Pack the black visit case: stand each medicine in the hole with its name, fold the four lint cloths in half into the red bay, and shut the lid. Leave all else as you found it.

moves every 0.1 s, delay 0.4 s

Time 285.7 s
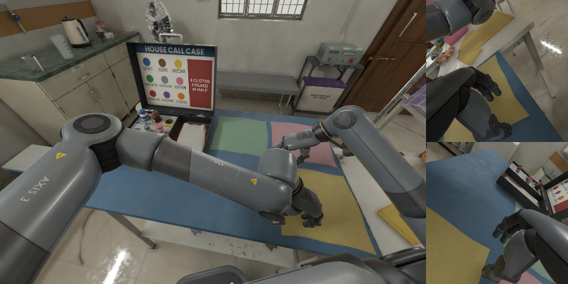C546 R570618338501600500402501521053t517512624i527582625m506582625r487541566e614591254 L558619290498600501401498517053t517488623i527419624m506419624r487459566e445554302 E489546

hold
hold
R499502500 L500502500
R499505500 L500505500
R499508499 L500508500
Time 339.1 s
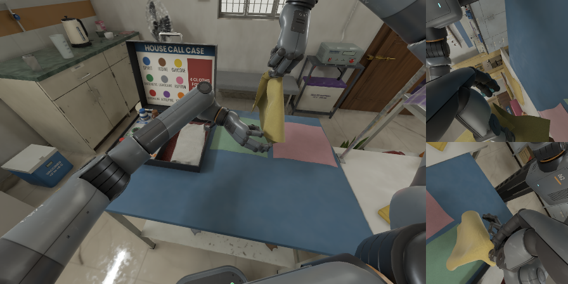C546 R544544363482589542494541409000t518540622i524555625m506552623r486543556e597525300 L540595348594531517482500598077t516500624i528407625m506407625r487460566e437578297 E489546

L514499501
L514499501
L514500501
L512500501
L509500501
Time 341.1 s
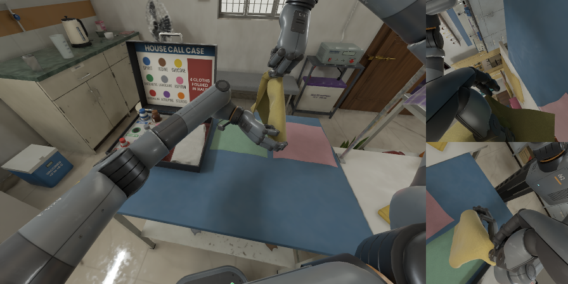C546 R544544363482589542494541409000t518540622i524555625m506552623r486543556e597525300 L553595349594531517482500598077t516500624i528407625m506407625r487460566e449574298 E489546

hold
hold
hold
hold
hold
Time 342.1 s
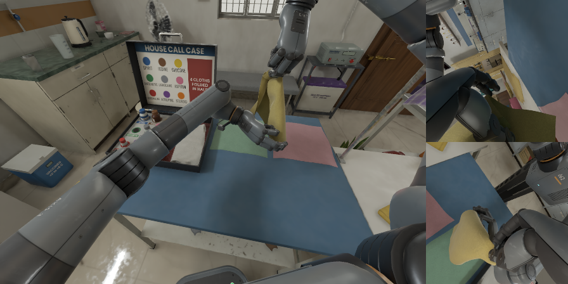C546 R544544363482589542494541409000t518540622i524555625m506552623r486543556e597525300 L553595349594531517482500598077t516500624i528407625m506407625r487460566e449574298 E489546

L502500497500504500500
L504500496500505500500
L504500496500506500500e515488502
L504500497500505500500e513487501
L502500498500503500500e509491501
hold
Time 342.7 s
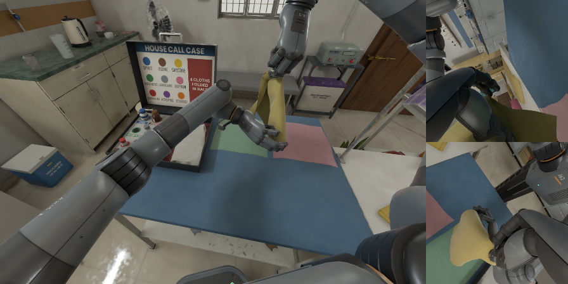C546 R544544363482589542494541409000t518540622i524555625m506552623r486543556e597525300 L553595349594531514485500599077t516500624i528407625m506407625r487460566e451573298 E489546

L500499499
hold
hold
hold
hold
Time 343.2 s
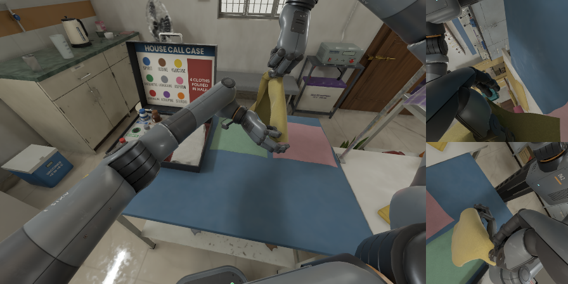C546 R544545363482589542494541409000t518540622i524555625m506552623r486543556e597525300 L555595347595531507492500600077t516500624i528407625m506407625r487460566e457568299 E489546

hold
L499500501i500501500m500501500
Lt500496500i500505500m500504500e501494502
L499500501
L499500502i500505500m500505500
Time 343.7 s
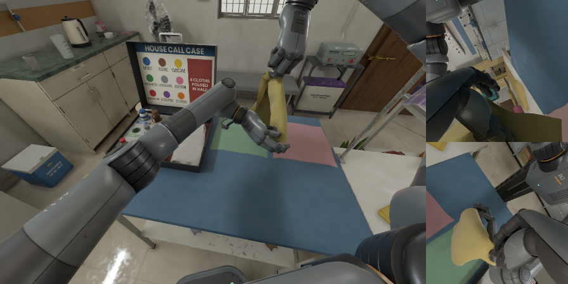C546 R544545363482589542494541409000t518540622i524555625m506552623r486543556e597525300 L555595347595531507492500600077t516500624i528407625m506407625r487460566e457568299 E489546

L499500502t500497500i500505500m500505500
L499500502t500497500i500505500m500505500e503492501
L498500502t500496500i500505500m500505500e502492502
L498499502i500505500m500505500e502494502
L499499502t500496500i500505500m500505500
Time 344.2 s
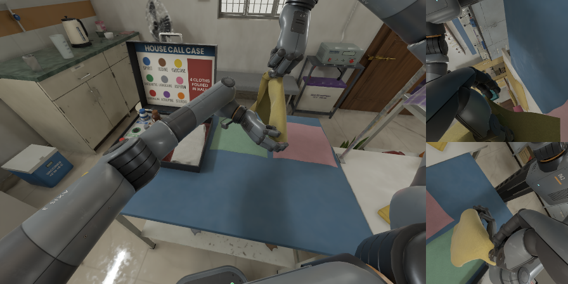C546 R544544363482589542494541409000t518540622i524555625m506552623r486543556e597525300 L554595348595531507492500600068t517496624i527413625m506412625r487460566e457567299 E489546

L498500502i500505500m500506500
L499500501t500496500i500505500m500506500
L499500502t500496500i500505500m500506500
L499499502t500496500i500505500m500506500
Lt500496500i500505500m500506500
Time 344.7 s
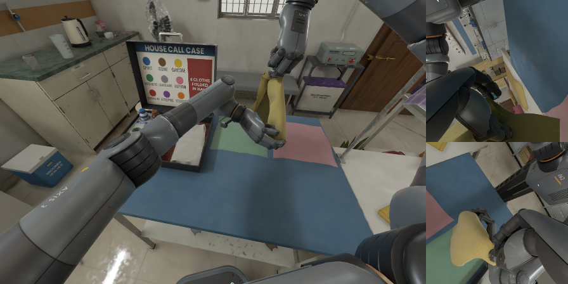C546 R544544363482589542494541409000t518540622i524555625m506552623r486543556e597525300 L553595349595531507492500600055t517491624i527420625m506419625r487460566e458563300 E489546

L498500502t500496500i500505500m500506500
L498500502t500495500i500505500m500506500
L499500502t500495500i500505500m500506500
L499500502t500494500i500505500m500506500
L499500502t500494500i500505500m500506500
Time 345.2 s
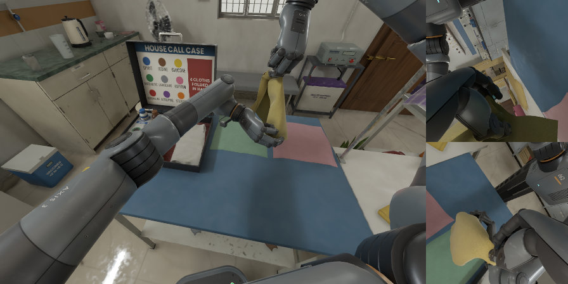C546 R544544363482589542494541409000t518540622i524555625m506552623r486543556e597525300 L553595350595531507493500600041t517486624i526428625m506429625r487460566e460563300 E489546

L499500502t500494500i499505500m500506500
L499500501t500494500i499505500m500506500
L498499502t500494500i499506500m500506500
L498499502t500494500i499506500m500506500
L499500501t500494500i499506500m500507500
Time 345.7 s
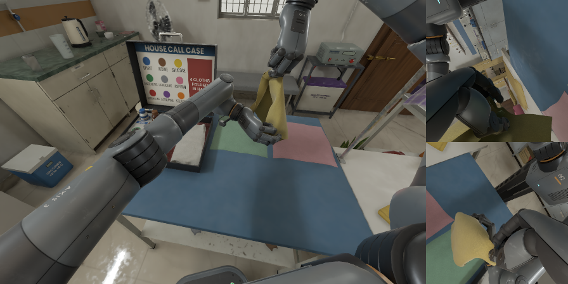C546 R544544363482589542494541409000t518540622i524555625m506552623r486543556e597525300 L552595351595531507492500600024t517478624i525436625m506438625r487460566e462562299 E489546

L499500502t500494500i499506500m500507499
L499499502t500494500i499506500m500506499e509497498
L499499502501500500500t500494499i499507499e507499499
L498500502t500494500e509496498
Lt500494500
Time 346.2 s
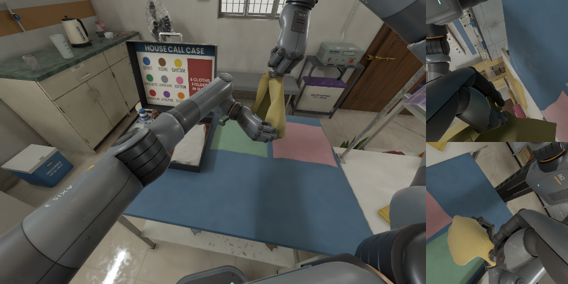C546 R544544363482589542494541409000t518540622i524555625m506552623r486543556e597525300 L551595352595531507493500600006t517469624i524444625m506448626r487460566e464560299 E489546

Lt500493500
Lt500492499
Lt500491499
Lt501490497i500504498m500506497
Lt501484494i499507497m500509495r500500497
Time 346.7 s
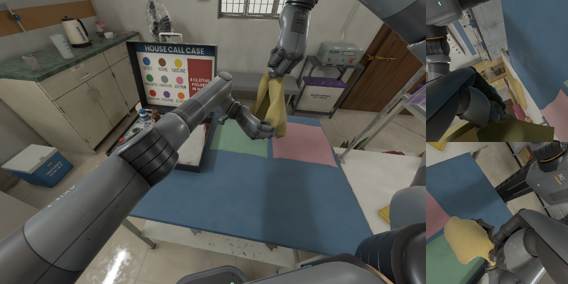C546 R544544363482589542494541409000t518540622i524555625m506552623r486543556e597525300 L551595353595531507493500600000t517463625i524451624m506451626r487460566e468558298 E489546

Lt502480492i499510496m500511494
Lr500500497
Lr500500497
Lr500500497
Lr500500497
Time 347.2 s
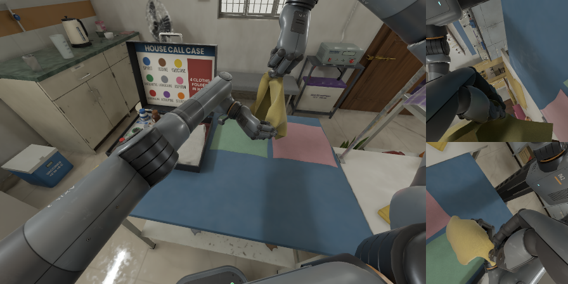C546 R544544363482589542494541409000t518540622i524555625m506552623r486543556e597525300 L551595353595531507493500600000t516460625i524452624m506450626r487460565e468558298 E489546

Lr500500497
hold
Lr500499498
hold
Lr500499499
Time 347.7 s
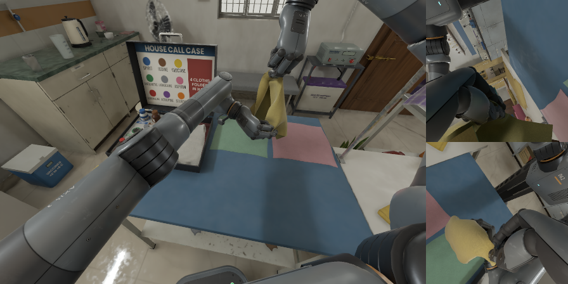C546 R544544363482589542494541409000t518540622i524555625m506552623r486543556e597525300 L551595353595531507493500600000t516460624i524452624m506450626r487460560e468559298 E489546

Lr500499499
Lr500499499
Lr500499499
hold
L500499500
R499499502500502501500 L499487508503497499500
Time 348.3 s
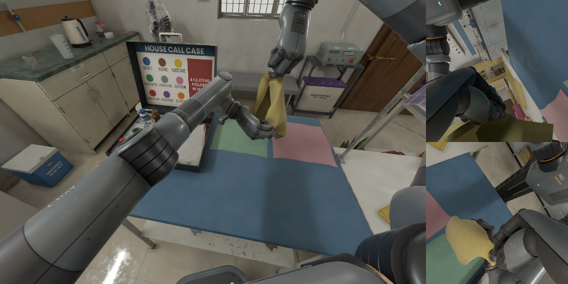C546 R544544363482589542494541409000t518540622i524555625m506552623r486543556e597525300 L551595353595531507493500600000t516460624i524452624m506450626r486458557e468559298 E489546

R498499504499505502500 L496487503503494500500e449504513
R497500506498508503500 L489502488497492503500e427509513
R495500508497511503500 L482512478493489505500
R495500509496513504500 L482501483496488503500e437506498
R496499509496513504500 L485494487498488503500e449505493
R497499509496513504500 L487492490499488503500e459504492
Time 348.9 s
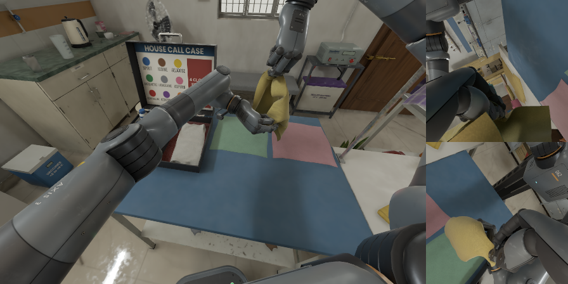C546 R543544364482589542488540409000t518540622i524555625m506552623r486543556e596525301 L550590355594531514487496599000t516460624i524452624m506450626r486457556e459559300 E489546

R496500509496514505500 L488492492499489502500e466503491
R495501510496514505500 L487493493499490502500e472501492
R495502511497513504500 L488493493499490503500e476496493
R495503511497513504500 L489492493498490504500
R495503510496514504500 L489492494496490505500
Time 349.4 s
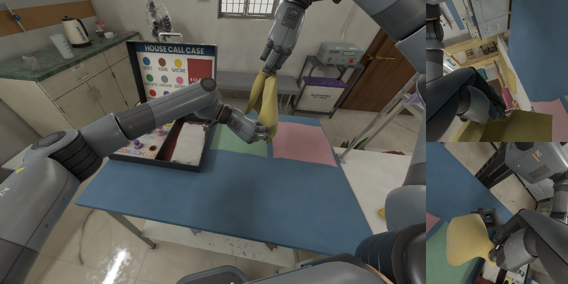C546 R541544369485591539463531412000t518540622i524555625m506552623r486543556e593526304 L541590348586538533464500593000t516460624i524452624m506450626r486457556e427562300 E489546

R494503510496514503500 L489492495495490506500
R493504511497513503500 L489491495495490507500
R494504510497512503500 L488491495495490507500
R496503508498510503500 L488491496494490507500
R495504507498510503500 L489491496494490507500
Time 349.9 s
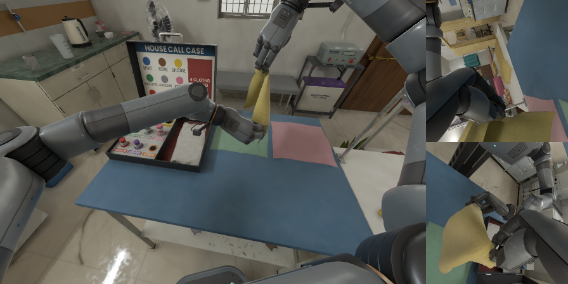C546 R539546375488593535439521424000t518540622i524555625m506552623r486543556e591527306 L534586346575546547446501584000t516460624i524452624m506450626r486457556e414557296 E489546

R494505509497512503500e498499501 L490490496495490507500
R493507510496513503500 L490491497494490507500e501460491
R491507510497513503500 L489491498493489507500e503462490
R491508510497514504500m500495497 L489491499493489506500e503467490
R492509509498514504500 L490492499492490506500
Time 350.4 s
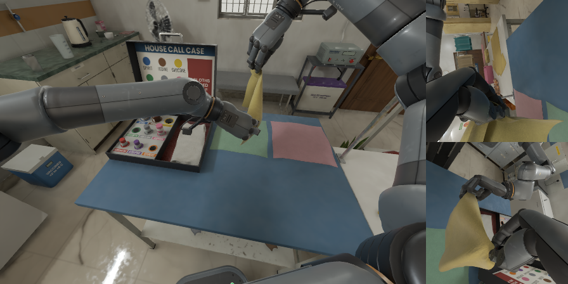C546 R535548380490594532423513438000t518540622i524555625m506552624r486543556e589528307 L528581343558560555431501572000t516460624i524452624m506450626r486457556e409539293 E489546

R493510508498513503500 L491492499491490506500
R492511507498513502500 L492493499492491505500
R491511507498514503500 L493494500493492504500
R491511507498514503500 L493496501494493504500
R492511507498513503500 L493495501494493504500
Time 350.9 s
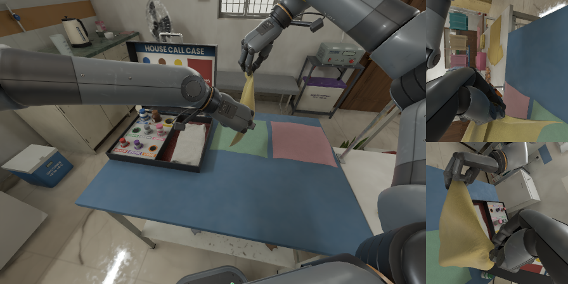C546 R531553386493596528409505460000t518540622i524555625m506552623r486543556e589529308 L521577343539574555418501557000t516460624i524452624m506450626r486457556e410520288 E489546

R492510506498513503500 L493494501492491504500
R492510506498513503500 L492494501491490505500
R491511506498513503500 L491494502491490505500e508486494
R490512505498513503500 L490494502490490504500e507489495
R489513505499513503500 L489494503489490503500e504494497
